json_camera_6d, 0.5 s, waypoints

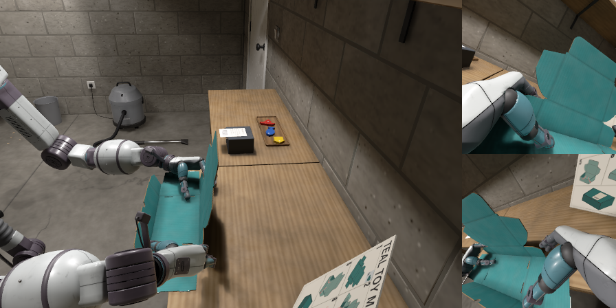R -133 238 804, -32 10 94, 93 21 29, 119, tips 21 -14 152, 30 129 154, 6 130 155. L -97 116 1113, 43 75 -50, -90 42 -13, 57, tips 23 4 154, 30 -66 153, 6 -80 154. Base. Camera 1568, 1 -86 -51
{"right": {"position": [-0.133, 0.238, 0.804], "rotation": [0.170, -0.973, 0.158, 0.933, 0.210, 0.292], "gripper": 0.119, "thumb": [0.021, -0.014, 0.152], "index": [0.030, 0.129, 0.154], "middle": [0.006, 0.130, 0.155]}, "left": {"position": [-0.097, 0.116, 1.113], "rotation": [-0.115, -0.508, -0.854, -0.896, 0.424, -0.132], "gripper": 0.057, "thumb": [0.023, 0.004, 0.154], "index": [0.030, -0.066, 0.153], "middle": [0.006, -0.080, 0.154]}, "base": [0.000, 0.000, 0.000]}

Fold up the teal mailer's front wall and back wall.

{"right": {"position": [-0.117, 0.281, 0.801], "rotation": [-0.077, -0.991, -0.114, 0.917, -0.115, 0.381], "gripper": 0.119, "thumb": [0.021, -0.014, 0.152], "index": [0.030, 0.130, 0.154], "middle": [0.006, 0.130, 0.155]}, "left": {"position": [-0.096, 0.129, 1.120], "rotation": [-0.143, -0.475, -0.869, -0.887, 0.451, -0.101], "gripper": 0.061, "thumb": [-0.005, 0.009, 0.148], "index": [0.030, -0.065, 0.153], "middle": [0.006, -0.080, 0.154]}, "base": [0.000, 0.000, 0.000]}
